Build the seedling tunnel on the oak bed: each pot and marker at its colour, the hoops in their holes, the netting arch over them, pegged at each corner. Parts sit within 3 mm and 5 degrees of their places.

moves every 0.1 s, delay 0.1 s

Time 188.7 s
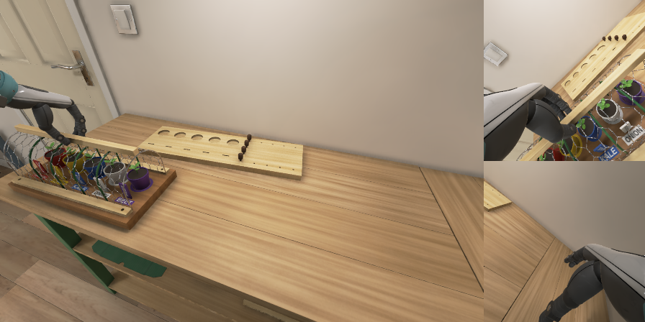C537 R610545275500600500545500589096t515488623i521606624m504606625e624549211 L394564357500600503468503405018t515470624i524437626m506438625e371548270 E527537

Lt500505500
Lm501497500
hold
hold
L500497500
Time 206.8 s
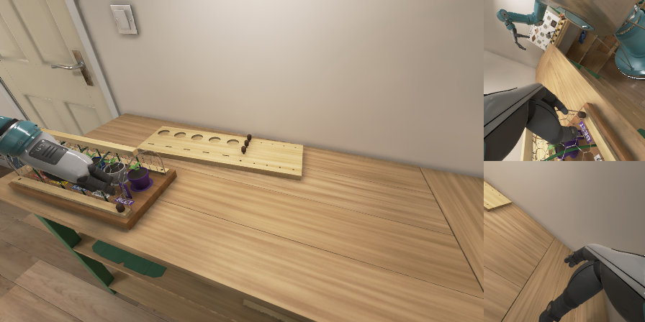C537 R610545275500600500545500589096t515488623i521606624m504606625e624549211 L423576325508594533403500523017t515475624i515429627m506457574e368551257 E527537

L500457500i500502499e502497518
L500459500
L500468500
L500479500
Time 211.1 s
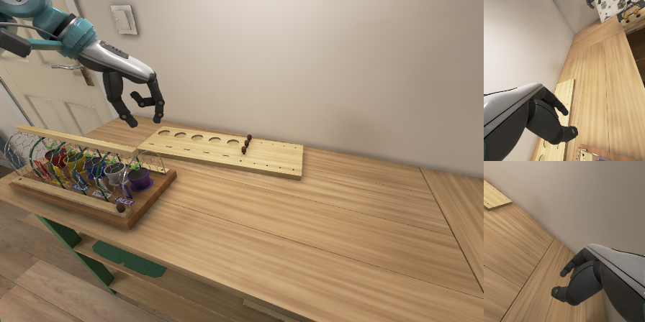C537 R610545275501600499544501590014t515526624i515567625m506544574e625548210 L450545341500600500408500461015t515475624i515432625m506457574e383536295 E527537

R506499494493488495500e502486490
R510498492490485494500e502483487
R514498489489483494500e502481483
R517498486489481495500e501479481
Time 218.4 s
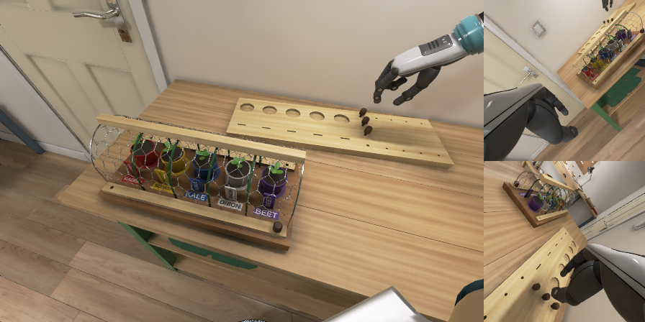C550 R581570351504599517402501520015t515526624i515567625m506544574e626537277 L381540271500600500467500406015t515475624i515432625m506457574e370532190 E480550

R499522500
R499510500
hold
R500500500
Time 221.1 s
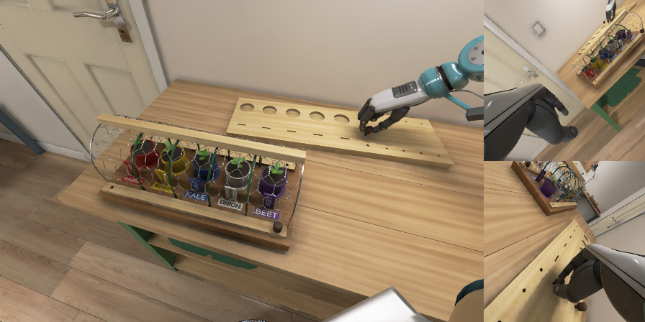C550 R581589351504598517402500520004t515533624i516560625m506544573e627539275 L381540271500600500467500406015t515475624i515432625m506457574e370532190 E480550

Rm500500497
R500495500m500500497
R500487500m500500497
R498479500
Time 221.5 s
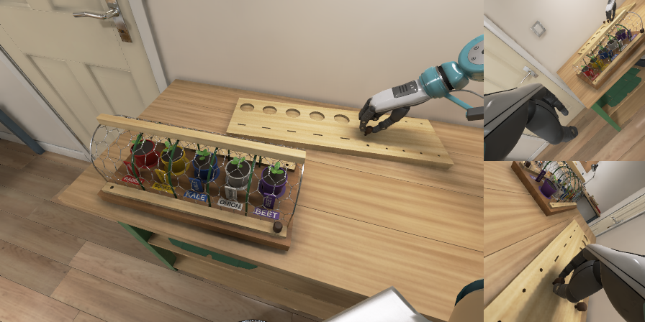C550 R581588351504599517402500520004t515533624i516560625m506544570e627539275 L381540271500600500467500406015t515475624i515432625m506457574e370532190 E480550

R495474499m500500497
R495478498
hold
R499498500m500500497
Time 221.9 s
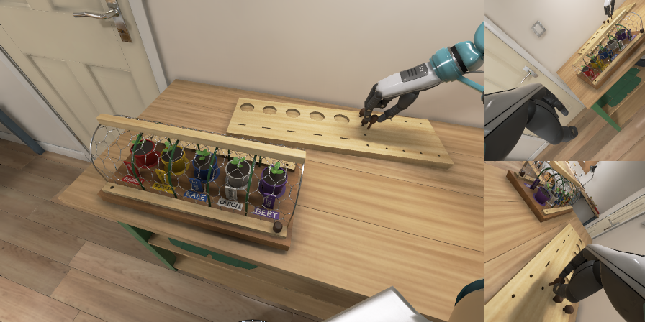C550 R580579351504598517402500520004t515533624i516560625m506544567e627539275 L381540271500600500467500406015t515475624i515432625m506457574e370532190 E480550

hold
hold
R489490497i501492498m500501498
R477481493501500501500
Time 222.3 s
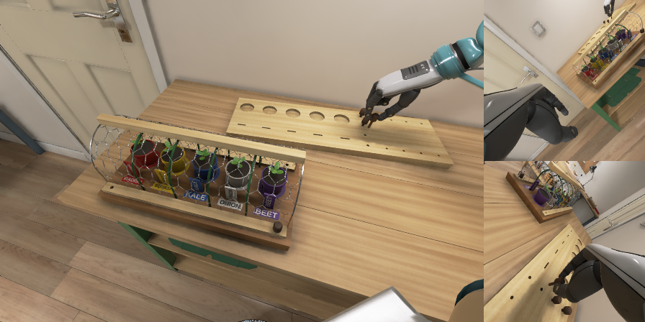C550 R580578351504598517402500520004t515533624i516560625m506544564e627538276 L381540271500600500467500406015t515475624i515432625m506457574e370532190 E480550

R466477490501501500500
R458479487
R452483486
R449486485
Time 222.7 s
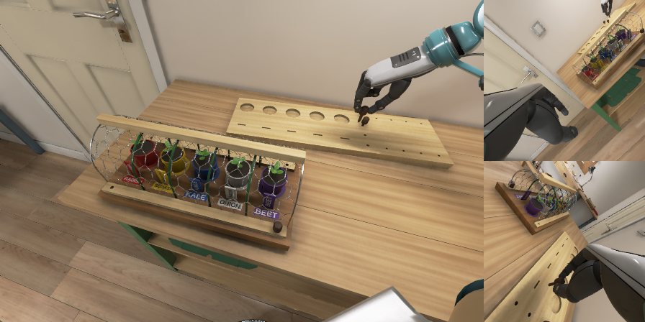C550 R564569346504598518402500521004t515533624i516560626m506545563e625536280 L381540271500600500467500406015t515475624i515432625m506457574e370532190 E480550

R449487484
R449487484501500501500
R449487485501501501500e484485524
R449488485e480480525 Le500499499
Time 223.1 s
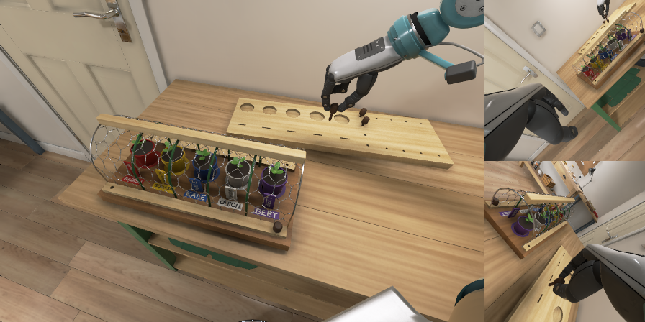C550 R544564340504598518402500521004t515533624i516560626m506545563e621532286 L381540271500600500467500406015t515475624i515432625m506457574e370532190 E480550

R448487484
R448488484
R449488485500500500500
R449487485501501500500e465475525
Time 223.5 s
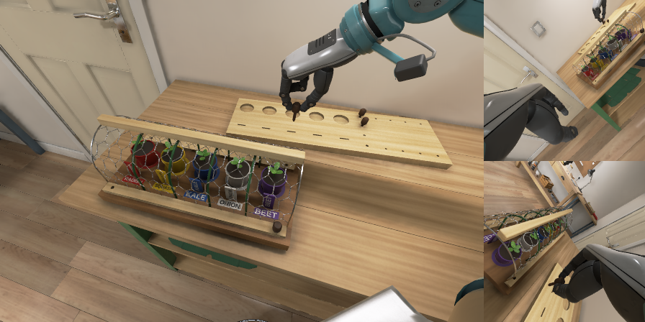C550 R522559333504598519402500522004t515533624i516560626m506545563e611524298 L381541271500600500467500406015t515475624i515432625m506457574e370532190 E480550

R449487484e461473522
R449488484e457475520
R449488485e455476517
R449487485
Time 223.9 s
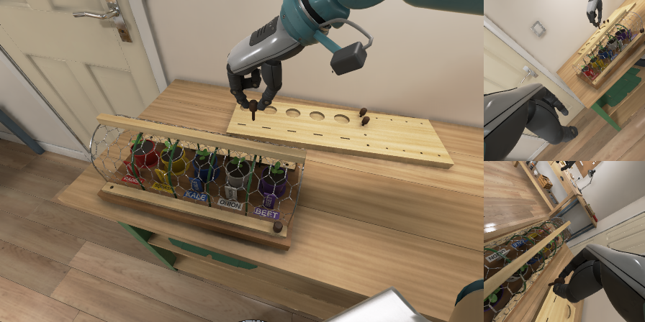C550 R501553326505598519403500523004t515533624i516560626m506545563e594513308 L382540271500600500467500406015t515475624i515432625m506457574e370532190 E480550

R449487485501501501500
R449488485
R449488484e448482502
R449487484e448483498
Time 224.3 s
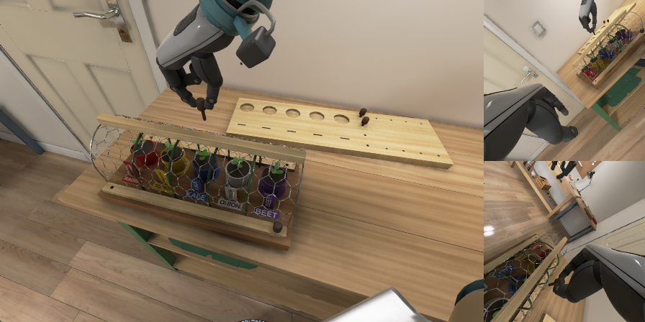C550 R479548320505598520403500523004t515533624i516560626m506545563e572504313 L381540271500600500467500406015t515475624i515432625m506457574e370532190 E480550

R449487485501500500500e448486495
R450488485e449489492
R455492486e454492490
R460496488501501501500e461496490
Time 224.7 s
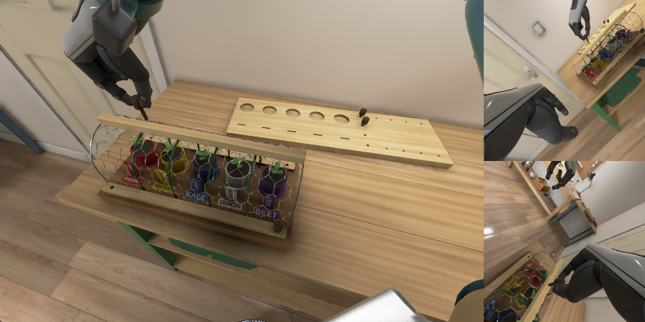C550 R457542313506598520403501524004t515533624i516560626m506545563e549498310 L381540271500600500467500406015t515475624i515432625m506457574e370532190 E480550

R466501490e466498490
R470507491
R474513493
R478519494
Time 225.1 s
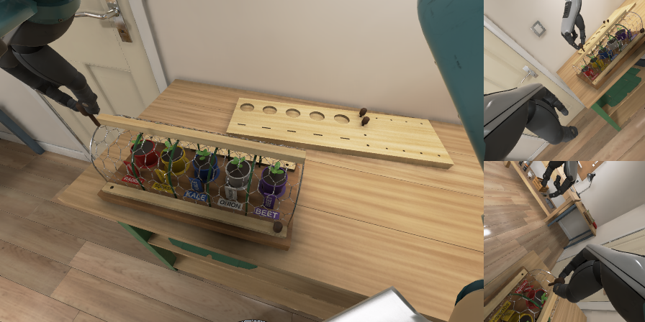C550 R441542308505598521403500525004t515533624i516560626m506545563e534497306 L382540271500600500467500406015t515475624i515432625m506457574e370532190 E480550

R482525495
R485530495t500506499i501492497
R489536497e486520505
R492540497501501500500e488530510
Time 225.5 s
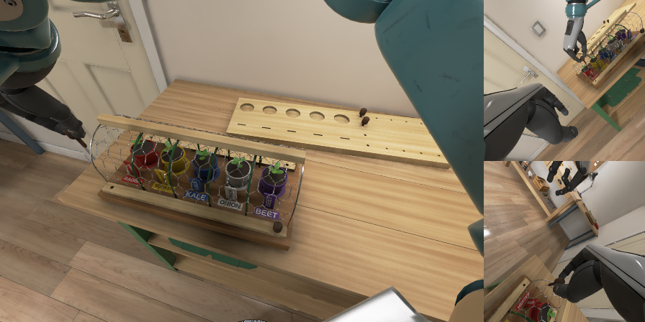C550 R433553306505598521403500525004t515533624i516559626m506545563e526502305 L381540271500600500467500406015t515475624i515432625m506457574e370532190 E480550

R495544498e490540513
R497544499e495547515
R499535500t501508498i501494498e496541511
R500524501e499530507
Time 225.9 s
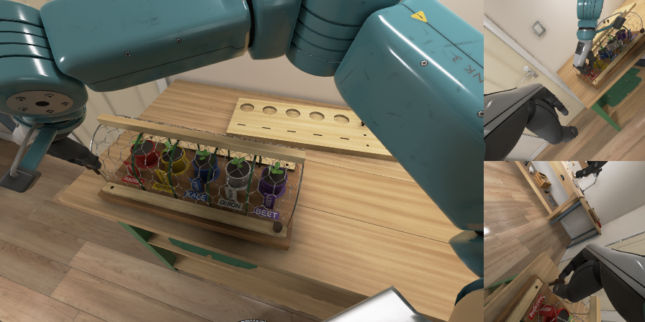C550 R431571305506597522403500525005t515532624i516558625m506545563e521518310 L381541271500600500467500406015t515475624i515432625m506457574e370532190 E480550

R500511500e500516503
hold
hold
hold
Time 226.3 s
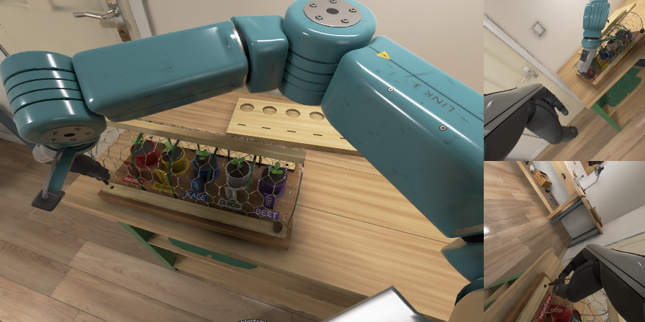C550 R430577305505597522403500525005t515532624i516559625m506545563e521526312 L381541271500600500467500406015t515475624i515432625m506457574e370532190 E480550

hold
R500504500499500498500
R500508500498501496500
R500508500
R500505501499500499500
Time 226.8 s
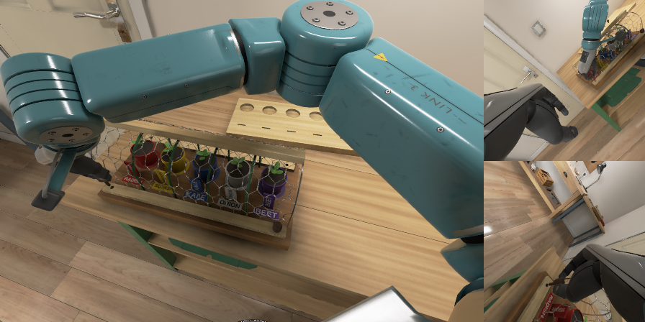C550 R431579305508598521403503526005t515532624i516559625m506545563e520527312 L381541271500600500467500406015t515475624i515432625m506457574e370532190 E480550

R499503501
R499503502
R499504500
R500503500e500506501
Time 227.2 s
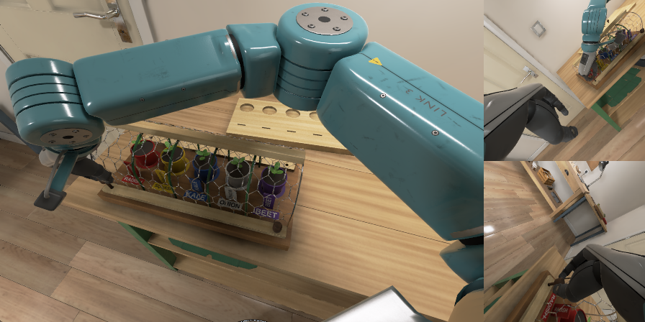C550 R430581306509598520403504526005t515532624i516559625m506545563e519528312 L381541271500600500467500406015t515475624i515432625m506457574e370532190 E480550

R501502499e500506501
Rt502508498
R500501500
Rt503507498i501495498
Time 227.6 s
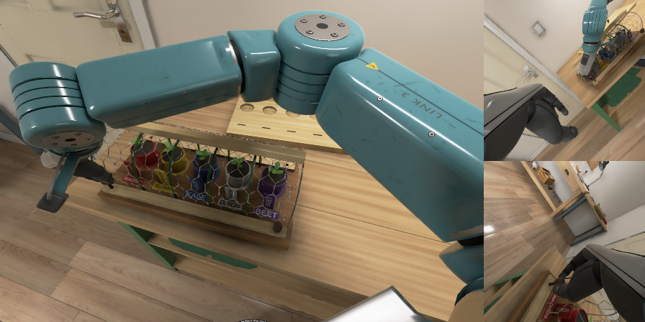C550 R430581305509598520403504526005t515532624i516559625m506545563e519529312 L381540271500600500467500406015t515475624i515432625m506457574e370532190 E480550

Rt502504499i500497499m500499502
Rm500499503
R500500500m500499504
R500499501
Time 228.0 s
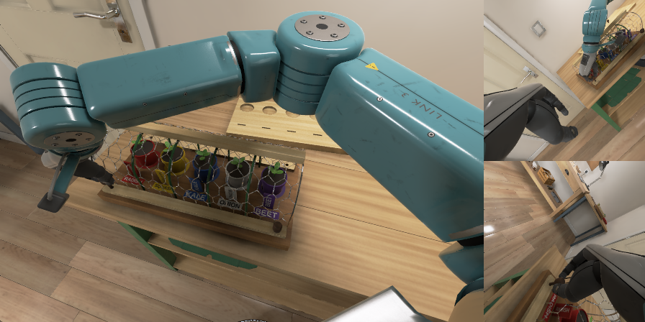C550 R430581305509598520403504526005t516532624i516560625m506544564e519529312 L381541271500600500467500406015t515475624i515432625m506457574e370532190 E480550

R500499502
R500500502
hold
R500500501
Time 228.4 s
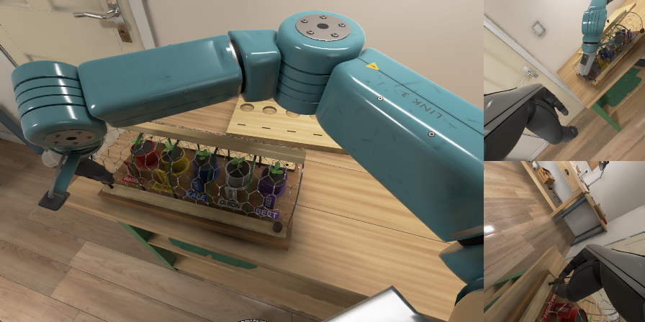C550 R431581306509598520403504526005t516532624i516560625m506544566e520529312 L381541271500600500467500406015t515475624i515432625m506457574e370532190 E480550

hold
hold
Rt500503499m500500502
Ri500497499m500500501
